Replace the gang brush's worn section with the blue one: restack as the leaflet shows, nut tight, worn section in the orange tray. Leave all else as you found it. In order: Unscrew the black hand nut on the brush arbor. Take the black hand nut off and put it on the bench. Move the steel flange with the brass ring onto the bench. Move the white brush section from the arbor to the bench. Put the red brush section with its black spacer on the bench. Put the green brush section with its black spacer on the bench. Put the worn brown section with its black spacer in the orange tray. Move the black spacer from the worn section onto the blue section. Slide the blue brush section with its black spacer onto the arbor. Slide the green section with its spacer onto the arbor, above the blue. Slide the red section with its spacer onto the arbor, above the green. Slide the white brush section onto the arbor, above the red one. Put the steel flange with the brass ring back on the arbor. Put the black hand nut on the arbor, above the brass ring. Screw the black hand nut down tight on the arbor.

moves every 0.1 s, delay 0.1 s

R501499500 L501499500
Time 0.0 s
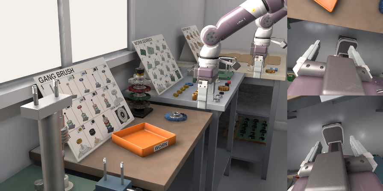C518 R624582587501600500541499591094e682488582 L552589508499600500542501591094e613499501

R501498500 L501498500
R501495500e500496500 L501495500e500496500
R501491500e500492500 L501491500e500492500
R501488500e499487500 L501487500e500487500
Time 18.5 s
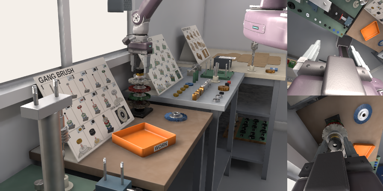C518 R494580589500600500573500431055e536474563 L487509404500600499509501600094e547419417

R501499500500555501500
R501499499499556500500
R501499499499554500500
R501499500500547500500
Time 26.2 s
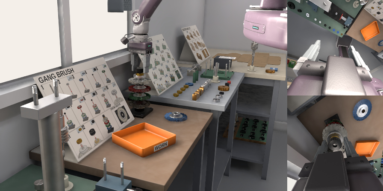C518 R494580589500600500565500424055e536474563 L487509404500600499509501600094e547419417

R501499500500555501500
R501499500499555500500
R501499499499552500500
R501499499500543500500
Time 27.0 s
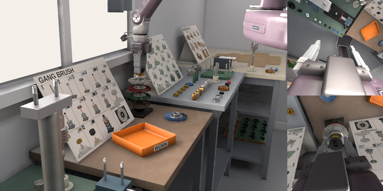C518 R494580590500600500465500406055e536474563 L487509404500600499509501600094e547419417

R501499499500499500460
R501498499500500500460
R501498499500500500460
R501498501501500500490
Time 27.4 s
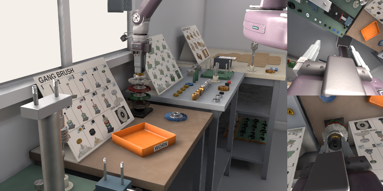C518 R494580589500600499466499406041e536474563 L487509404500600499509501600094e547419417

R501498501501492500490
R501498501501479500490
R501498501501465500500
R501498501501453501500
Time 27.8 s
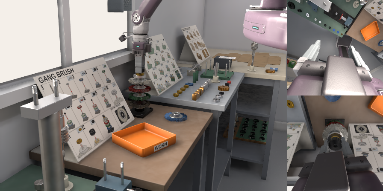C518 R494580589500600499492499400041e536474563 L487509404500600499509501600094e547419417

R501498500501446501500
R501498500501444500500
R501498500501443501500
R502498500501443501500
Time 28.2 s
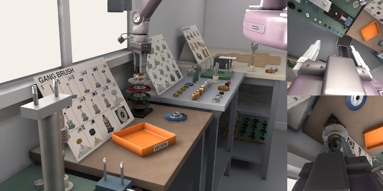C518 R494580589500600499567499426041e536474563 L487509405500600499509501600094e547419417

R502498499501445501500
R502498499501444501500
R502498499501444501500
R502498499501445501500
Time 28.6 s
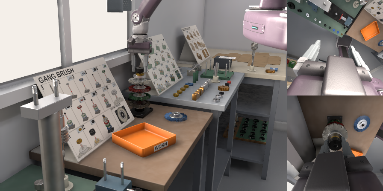C518 R494580590501600499600499499041e536474563 L487509405500600499509501600094e547419417

R503498499501445501500
R503498499501444501500
R503498499500444501500
R503498499500444500500
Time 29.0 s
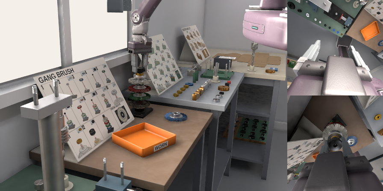C518 R493580589500600500570500571041e536473563 L487509404500600499509501600094e547419417

R504498499500443500500
R504498499500443500500
R504498500500444500500
R504498500501444500500
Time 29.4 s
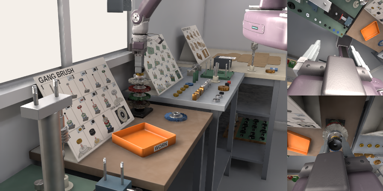C518 R493580589500600499495500600041e536474563 L487509404500600499509501600094e547419417

R504498500501444500500
R504498500501444500500
R504498501501444500500
R504498501501444500500
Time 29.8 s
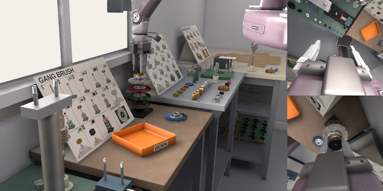C518 R493580589500600499423501564041e536474563 L487509404500600499509501600094e547419417

R504498501501444501500
R503498502501444501500
R503499502501445501500
R503499502501445501500
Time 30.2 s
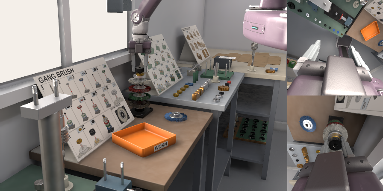C518 R494580589501600499401500488041e536474563 L487509404500600500509501600094e547419417

R503499502501449501500
R502499502501457501500
R502499502501471501500
R502499501501486501500
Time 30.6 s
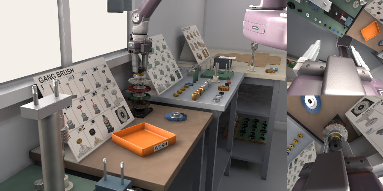C518 R494580589501600499426500433041e536474563 L487509404500600500509501600094e547419417

hold
hold
R502499501500501501514
hold
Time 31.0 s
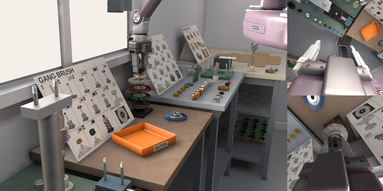C518 R494580589500600500428500430055e536474563 L487509404500600499509501600094e547419417

hold
hold
R501499500500502500500
R501499499500514500500
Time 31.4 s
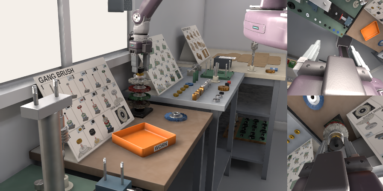C518 R494580590500600499427499431055e536473563 L487509405500600499509501600094e547419417

R501498499500528500500e497498501 Le499501499
R501498499500541500500
R501499500500550500500
R501499500500555500500
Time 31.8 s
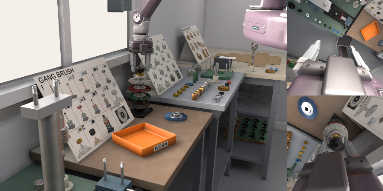C518 R494580589500600500402500480055e536473563 L487509404500600499509501600094e547419417

R501499499499556500500
R501499499499556500500
R501499499500556500500
R501499500500556500500
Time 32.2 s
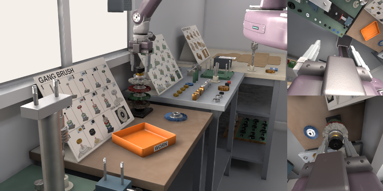C518 R494580589500600500418500557055e536473563 L487509404500600499509501600094e547419417

R501499500499557500500
R501499499499556500500
R501499499499556500500
R501499499500555500500
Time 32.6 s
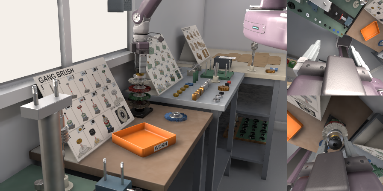C518 R494580589500600500487500599055e536473563 L487509404500600499509501600094e547419417

R501499500500556500500
R501499500499556500500
R501499499499557500500
R501499499499557500500
